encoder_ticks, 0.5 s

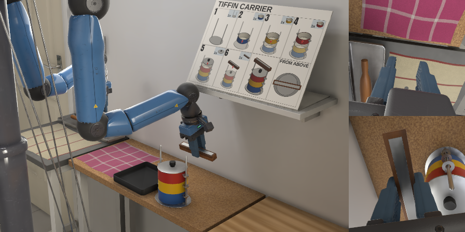R joints 23 -7 114 5 -93 -110, 419 -338 192, 26 -2 -97, -97 3 -26, 23. L joints 6 7 98 0 -106 -101, 477 256 186, 0 0 -100, -100 9 0, 32. Torso joints 830. Base. Camera -792 -1335 876, 69 64 -34, 68 -74 0
2308,1967,3348,2103,989,797,23,2114,2132,3166,2048,845,901,32,830,0,0,2048

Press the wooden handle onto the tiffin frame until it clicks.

2215,1960,3409,2063,836,887,0,2114,2132,3167,2048,845,901,32,830,0,0,2048
